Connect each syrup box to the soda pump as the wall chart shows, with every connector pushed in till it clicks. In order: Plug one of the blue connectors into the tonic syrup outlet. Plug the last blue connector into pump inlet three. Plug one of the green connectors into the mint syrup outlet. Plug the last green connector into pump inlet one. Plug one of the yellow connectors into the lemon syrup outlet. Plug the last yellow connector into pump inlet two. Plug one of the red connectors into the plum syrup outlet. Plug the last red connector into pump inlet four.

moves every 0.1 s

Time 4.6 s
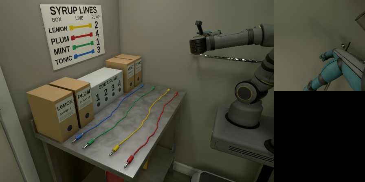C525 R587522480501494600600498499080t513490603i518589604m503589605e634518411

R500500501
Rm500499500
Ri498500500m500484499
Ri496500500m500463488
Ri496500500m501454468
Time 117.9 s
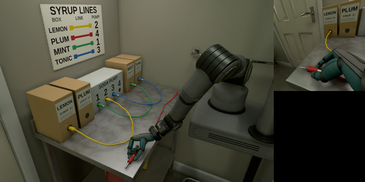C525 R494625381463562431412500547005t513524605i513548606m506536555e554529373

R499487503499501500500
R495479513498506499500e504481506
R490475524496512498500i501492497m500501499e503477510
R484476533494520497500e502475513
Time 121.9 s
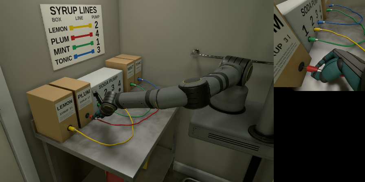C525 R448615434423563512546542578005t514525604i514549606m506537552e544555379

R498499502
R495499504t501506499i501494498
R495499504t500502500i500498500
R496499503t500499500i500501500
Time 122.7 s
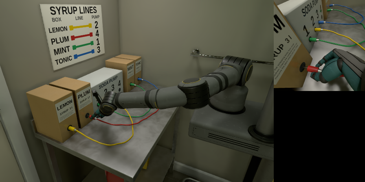C525 R448615434422561512545543578009t514522604i513552606m506537553e544555380

R515501492503497505500t499506500
Ri500498500m500500508
Rt500505500
R501500500t500505500
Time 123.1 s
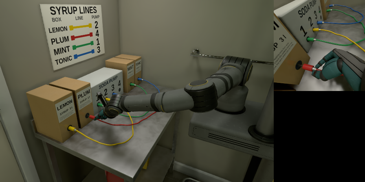C525 R451615432419558511542542581001t513529605i513550606m505536562e548555375

Rt500504500
R500499501t500505500
R499499502t500504498i501494498
R497499503t501510496i502488496m500500498
R493499505t501511495i502486495m500500497
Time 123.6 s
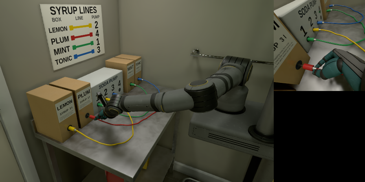C525 R451615432419558511542542581000t513532604i514548605m505537562e548555375

R489498506
R486498508t501513496i502486495m500500497
R484499509t502514495i503484494
R484499510t502516494i503483493m500500497
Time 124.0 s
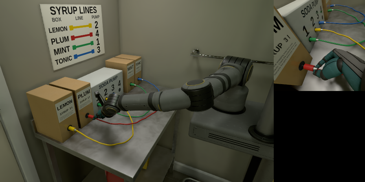C525 R448615434420559511542542580000t511532604i514548605m506537558e545556378

R482499511
Rm500500497
R489499506
hold
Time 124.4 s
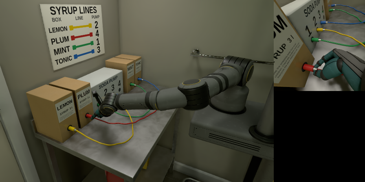C525 R446615435420559512543542580000t510532604i517546605m506537555e543557381

R491499505m500500498
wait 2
R497499502
R503499499t504516494m500501499
R504499498t503508497i498492496m500500502
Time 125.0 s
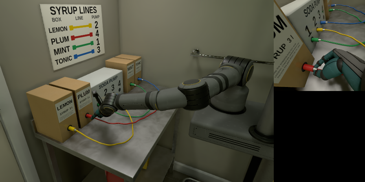C525 R446615435420559512542542580000t510531604i517546605m506537553e544557380

Rt502494500i496507500m500500505
Rt502484500i498517500m500500507
Rt502483500i498519500m500500507
Ri499513500
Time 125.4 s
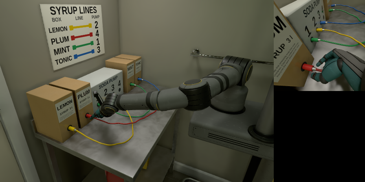C525 R447615435419558511542542581017t512519604i514560605m506537560e544556379

Rt500495500i499505500
hold
hold
hold
hold
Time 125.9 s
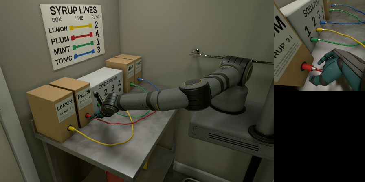C525 R447615434419558511542542581024t513514604i513565605m506537562e545556379

R513490503
R527480506500499499500
R546471514503493494500e521459477
R560468524506487488500
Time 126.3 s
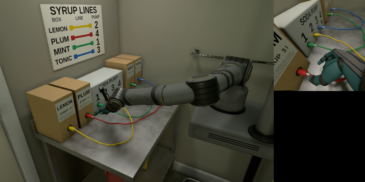C525 R455609437420560509540540583024t513514604i513565605m506537562e548550375

R570471534510480481500
R575474542512475476500
R577480546513472473500
R577484549514470471500
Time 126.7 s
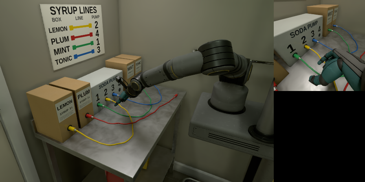C525 R479601449436577499524521595024t513514604i513565605m506537562e553525376

R575487550514469471500
R572489550515469471500t500503500i500498500
R570491550514469471500
R568493550514469471500t501508499i501493499m500500499
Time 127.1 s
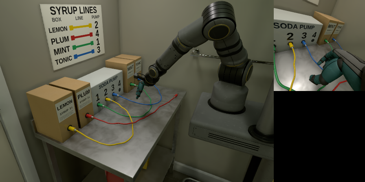C525 R502598464464593495494503600021t513516604i513563605m506537562e558503393

R566496550514469471500t500500501i500499500m499500500
R565498550514469471500t500505499i500495499
R564501550514469471500t499499500i499501500m500500501
R563503549514469471500t500499500i500501501
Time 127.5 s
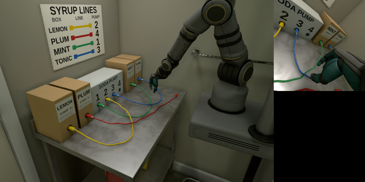C525 R524598479496600503461496592016t513519604i513560605m505537562e563493409

R561505549513469471500
R559508548513469470500
R558512547513469471500
R555517545514469472500
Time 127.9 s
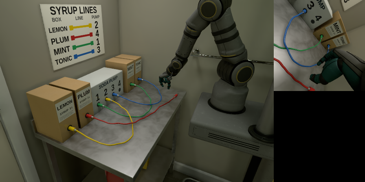C525 R544600495523595521431501573019t513518604i513562606m505537562e565492422

R550525541513472475500
R542531535511476479500
R529526523507484486500
R516516512
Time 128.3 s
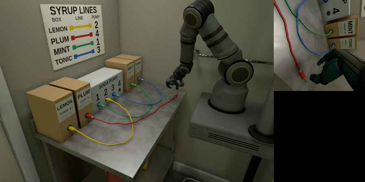C525 R557608506536585538417510554019t513518604i513562606m505537562e555499432

hold
hold
hold
hold
R503513502509500498500e467531488
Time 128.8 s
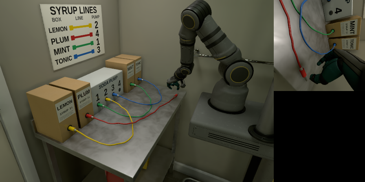C525 R558609506536585539416511553019t513518604i513562606m505537562e554501433

R506525505519500496500e444562478
R508534508525500495500e434586473
R508535509525500495500
R509533509519500497500
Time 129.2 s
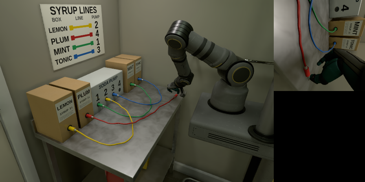C525 R560618509540573555417504555019t513518604i513562606m505537562e537521427

R507528507t500503500i500496500
R505519504t500505500i500494500
R503511502i500494500
R501504501t500504500i500493500
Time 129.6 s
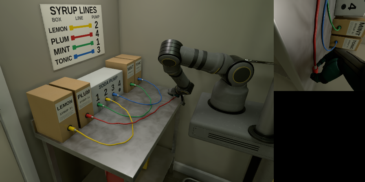C525 R562625510541567562417500555012t513522604i513556606m505537562e532535426

Rt500504500i500493500
Rt500504500i500493499
Rt500504500i501493500
Rt500502499i501495499
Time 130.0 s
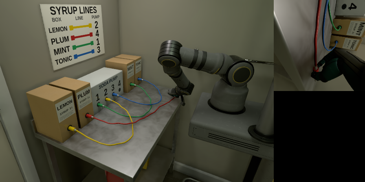C525 R562625510541567562417500555006t513525605i513550606m505537563e532535426

Rt501510497i502489496m500500498
Rt502517494i503483492m500500497
Rt502520493i503482492
Rm500500497
